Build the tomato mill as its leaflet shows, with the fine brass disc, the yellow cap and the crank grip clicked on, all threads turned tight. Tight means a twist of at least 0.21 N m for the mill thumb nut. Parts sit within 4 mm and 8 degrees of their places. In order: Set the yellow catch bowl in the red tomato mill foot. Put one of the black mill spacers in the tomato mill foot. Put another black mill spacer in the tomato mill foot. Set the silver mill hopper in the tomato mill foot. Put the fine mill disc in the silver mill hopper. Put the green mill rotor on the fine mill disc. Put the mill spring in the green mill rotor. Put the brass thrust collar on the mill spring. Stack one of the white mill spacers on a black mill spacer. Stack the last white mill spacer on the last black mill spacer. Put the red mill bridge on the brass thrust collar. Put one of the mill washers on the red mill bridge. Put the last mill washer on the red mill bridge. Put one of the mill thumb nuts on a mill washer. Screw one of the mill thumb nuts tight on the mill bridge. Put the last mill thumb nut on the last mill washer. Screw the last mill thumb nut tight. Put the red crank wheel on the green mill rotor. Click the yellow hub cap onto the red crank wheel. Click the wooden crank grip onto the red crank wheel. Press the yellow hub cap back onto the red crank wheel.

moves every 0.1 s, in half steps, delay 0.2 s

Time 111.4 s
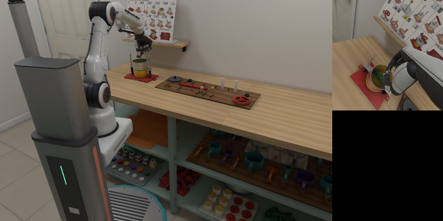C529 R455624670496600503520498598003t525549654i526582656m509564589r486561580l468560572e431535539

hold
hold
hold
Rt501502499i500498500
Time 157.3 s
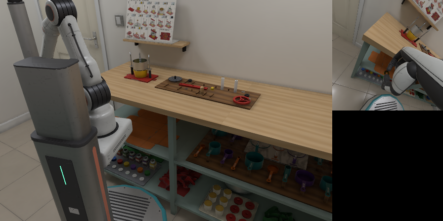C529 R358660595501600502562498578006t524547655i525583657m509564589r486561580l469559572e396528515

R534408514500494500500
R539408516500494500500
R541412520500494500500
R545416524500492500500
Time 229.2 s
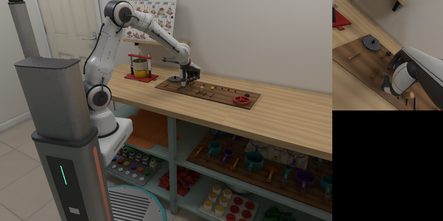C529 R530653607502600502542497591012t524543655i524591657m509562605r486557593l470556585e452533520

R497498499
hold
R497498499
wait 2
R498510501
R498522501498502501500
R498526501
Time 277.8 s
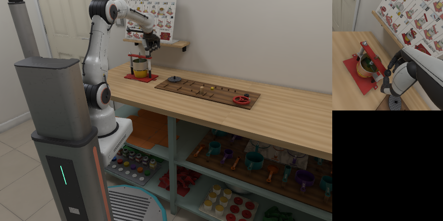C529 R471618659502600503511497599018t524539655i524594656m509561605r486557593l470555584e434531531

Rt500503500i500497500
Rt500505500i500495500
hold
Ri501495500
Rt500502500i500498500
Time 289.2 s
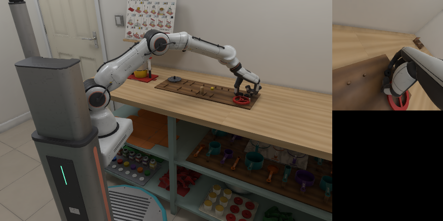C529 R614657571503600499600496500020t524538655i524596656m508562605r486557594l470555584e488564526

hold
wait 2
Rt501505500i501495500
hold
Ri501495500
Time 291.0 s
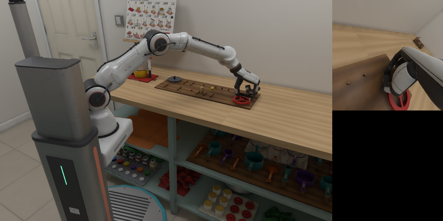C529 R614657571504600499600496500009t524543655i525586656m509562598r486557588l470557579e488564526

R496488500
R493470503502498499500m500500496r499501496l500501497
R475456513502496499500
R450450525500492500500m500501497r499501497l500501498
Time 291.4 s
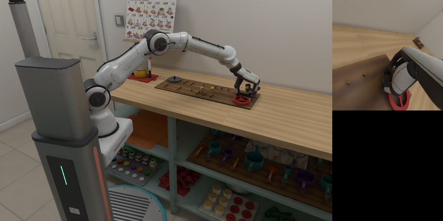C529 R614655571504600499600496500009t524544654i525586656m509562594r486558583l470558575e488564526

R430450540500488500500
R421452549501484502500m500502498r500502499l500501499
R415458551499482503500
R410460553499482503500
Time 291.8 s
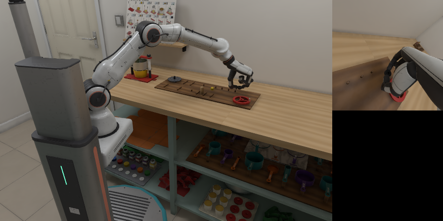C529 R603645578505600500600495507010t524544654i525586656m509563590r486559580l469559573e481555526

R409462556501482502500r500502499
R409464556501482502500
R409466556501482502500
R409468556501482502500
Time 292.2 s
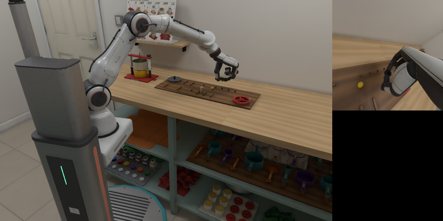C529 R584638590505600500598495520010t524544654i525586656m509564589r486561580l469560572e469544526

R409470556499482503500
R409470558500484504500
R407470559502482504500
R409472558501482502500
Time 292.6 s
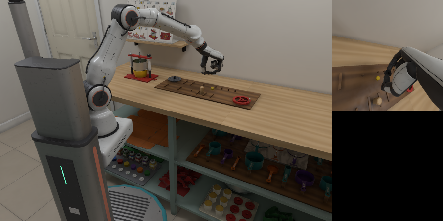C529 R565631602505600500594495533010t524544654i525586656m509564589r486561579l469560572e458537525

R407472559501482502500
R409474558501482502500
R409474558501482502500
R407476559502482504500
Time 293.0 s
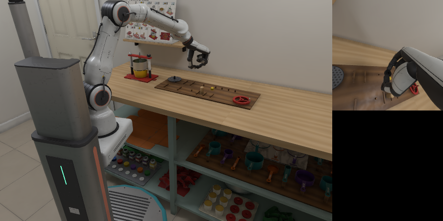C529 R546625615505600501589495545010t524544654i525586656m509564589r486561579l469560572e449533524

R409476558502482504500
R410478555501482502500
R407476557501482502500
R407476557501482502500
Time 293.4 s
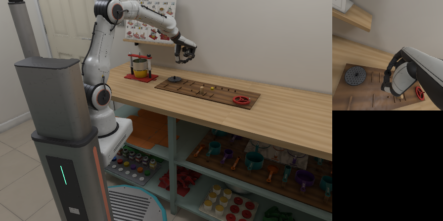C529 R526621628504600502583496556010t524544654i525586656m509564589r486561579l469560572e442530524

R410478555501482502500
R409478558501480502500
R409480556501482502500
R407480557501482502500
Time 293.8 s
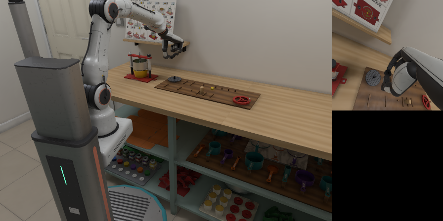C529 R507616640504600502575496566010t524544654i525586656m509564589r486561579l469560572e436529525

R408482554501482502500
R408482554501482502500
R408484554501482502500
R408484554502482504500
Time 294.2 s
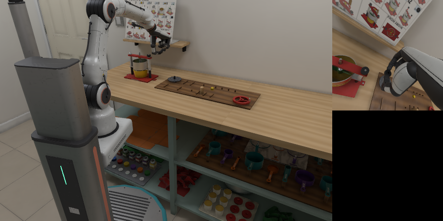C529 R487612653504600502565496576010t524544654i525586656m509564589r486561579l469560572e432530528

R407486552502480504500
R406488550501482502500
R404490551503482501500
R404492551503482501500
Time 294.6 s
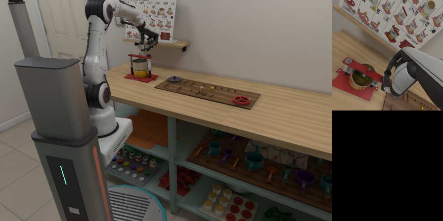C529 R467609665502600502554497584010t524544654i525586656m509564589r486561579l469560572e429531533

R407498548501482502500
R408504545501482502500
R424512536503486501500
R452518520503490501500
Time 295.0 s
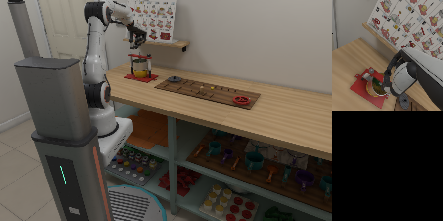C529 R446608676502600503542496591010t524544654i525586656m509564589r486561579l469560572e425535540

R476516510
R493508503
hold
R503498497501500502500
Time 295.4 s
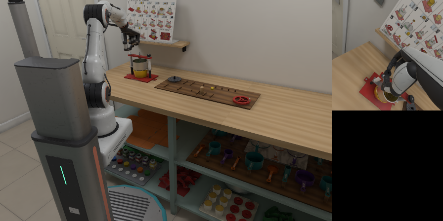C529 R436612681502600503536496593010t524544654i525586656m509564589r486561579l469560572e422537544

hold
hold
hold
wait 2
R503498497
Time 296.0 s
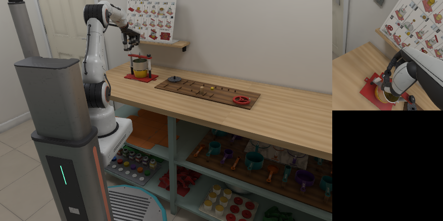C529 R436612681501600504536496593010t524544654i525586656m509564589r486561579l469560572e422537544

R505498496
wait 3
R503500497
R503502497
R503506497499500498500
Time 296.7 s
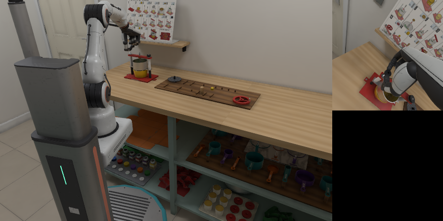C529 R437612681501600504536496593010t524544654i525586656m509564589r486561579l469560572e422537544

R503508497
R503510497
R503508497
R501508497
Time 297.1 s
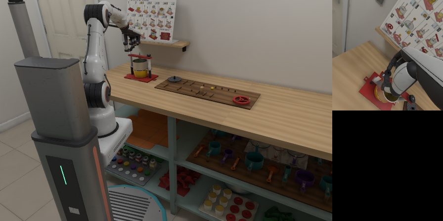C529 R437614681502600503536496593010t524544654i525586656m509564589r486561579l469560572e422537544

R500510496
R500514496
R501498497500500500500
R499496498
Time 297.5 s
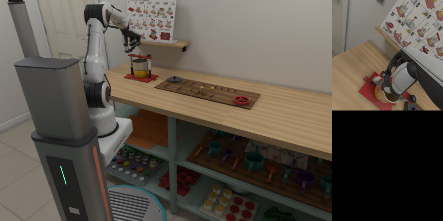C529 R438615681502600504536496593010t524544654i525586656m509564589r486561579l469560572e423537544

hold
hold
hold
hold
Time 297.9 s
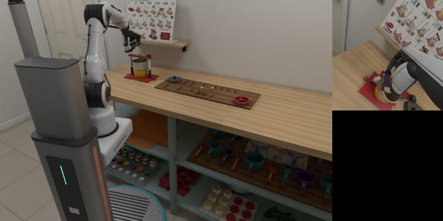C529 R438615681502600504536496593010t524544654i525587656m509564589r486561579l469560572e423537544

hold
R499500498498500501500
R500500500
R500500500
R499500498
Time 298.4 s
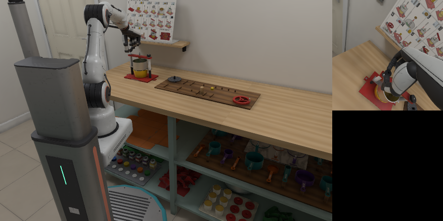C529 R437615681502600503536497593010t524544654i525586656m509564589r486561579l469560572e423538544

R498498496
R500496494
hold
R502498495
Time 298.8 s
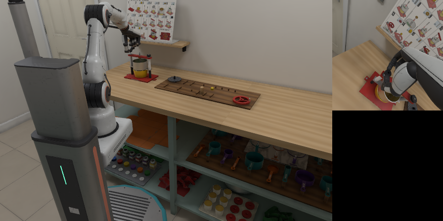C529 R437615681502600503536497593010t524544654i525587656m509564589r486561579l469560572e422538545

R504498494
R505496496
R506498498
R504498498
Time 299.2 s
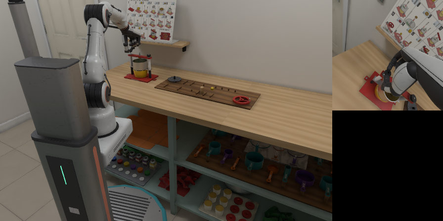C529 R437615680502600503536497593010t525544654i525587656m509564589r486561579l469560572e423537544

R503498501
R501498502
R499498498
hold
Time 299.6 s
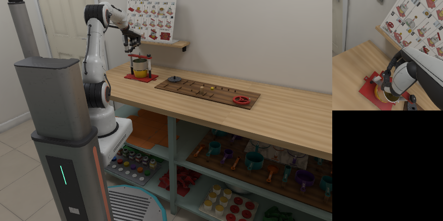C529 R438615681502600503536497593010t525544654i525587656m509564589r486561579l469560572e423538545

R500498496
R500498496
hold
hold
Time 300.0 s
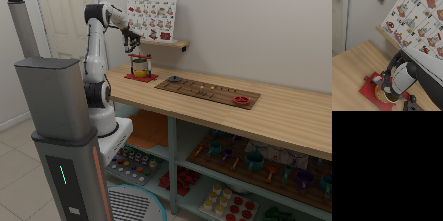C529 R437615681502600503536497593010t525544654i525586656m509564589r486561579l469560572e423538545

hold
R501500497
R501506497
R501510497
R501510497
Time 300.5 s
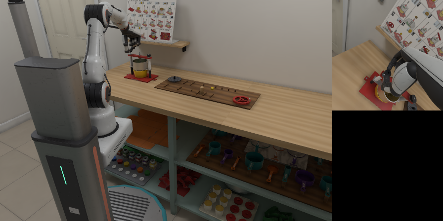C529 R437615681502600503536497593010t525544654i525586656m509564589r486561579l469560572e423538545

R501508497
hold
R503500497
hold
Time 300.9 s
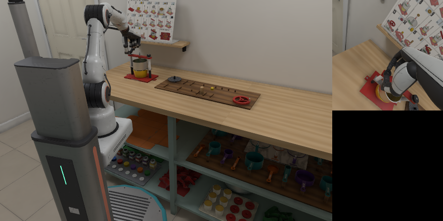C529 R437618681502600503536497593010t525544654i525586656m509564589r486561579l469560572e423538545

hold
Rt500503499i500497499
Rt500501500i500499500
Rt500499500i500501500
Rt500498500i500502500
Rt500497500i500502500
Rt500497500i500502500
Rt499496500i499506500m500499505r500498503l501498503
Rt499498500i499505500m500499508r500496505l500498504
Rm500499508r500497510l501497508
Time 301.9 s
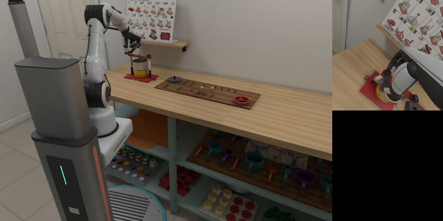C529 R437618681502600503536497593015t525541654i525589657m509564589r486561579l469560572e423538545

Rm499500509l500499505
Rm499499508r500499506
Rr500500503l501500502
R497498499m500500503r500500503l501500502
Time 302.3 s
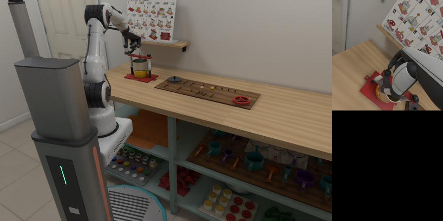C529 R437618681502600503536497593018t524538654i524594657m509563598r486558589l469557579e423538545

R484498503m500500502r500500503l501500502
R475498497l500500502
R475498478l500500502
R489496468l500499502
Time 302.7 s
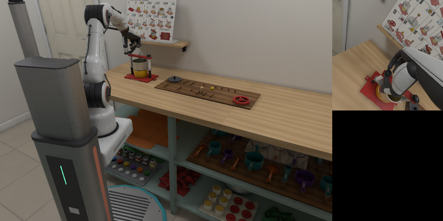C529 R436618681502600503536497593018t524539654i524594657m509562604r486557593l469557582e422538545

R504496483
R518500497l501499501
R527500497i500494498
R527498491i500495498
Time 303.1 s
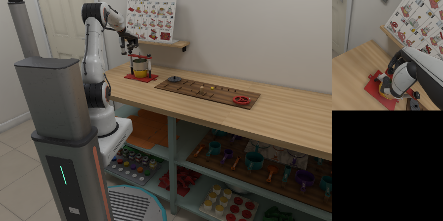C529 R433618678502600503536496593020t524539654i524599658m509562605r486557594l469556584e421536542

R524498485i500494498
R520498481
R517498478i501493498
R513498486
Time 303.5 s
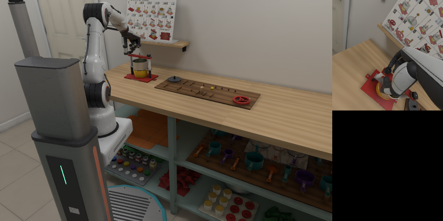C529 R437618678502600503536497593020t524539654i524597657m509562605r486557594l470555584e422536542

R518498507i501494498
R522500527
R518500538i500500499
R507500532i499502501
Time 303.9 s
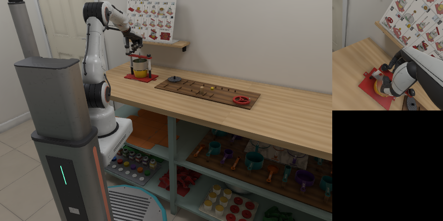C529 R441618676502600503536497593017t524539654i524592656m509561605r486557594l470555584e424535541

R492498512i499503501
R481496497
R476496495
R477498501t502501500
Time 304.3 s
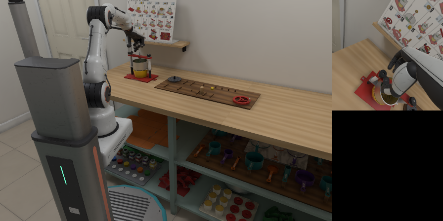C529 R442618682502600502536497593018t523538654i524593656m509562605r486557594l470555584e424539547

R477498507
R479498513t503502500
R485498517t503504500
R489498511
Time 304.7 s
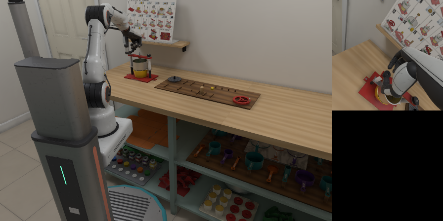C529 R438618683502600503536497593020t523536655i524594656m509562605r486557594l470555584e423539547

R486498488t501506499
R486498467
R488494455t499501499
R496496460t499499500
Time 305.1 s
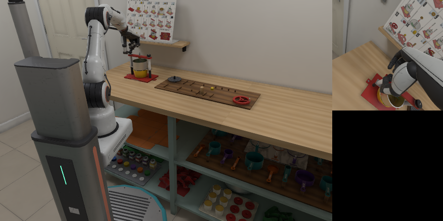C529 R434618684502600502536497593018t526539655i524594656m509562605r486557594l470555584e422540548

R508498484t499498500
R520500496
R526500495i500495499
R527500491
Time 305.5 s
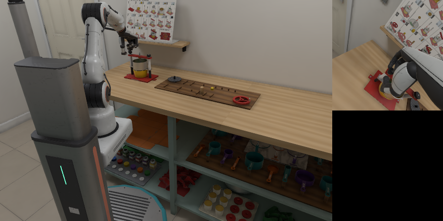C529 R432618678502600503536496593019t525540654i524598657m509562605r486557594l470555584e421536542

R525500487i501494498
R523500482
R515500479i501493498
R513498484
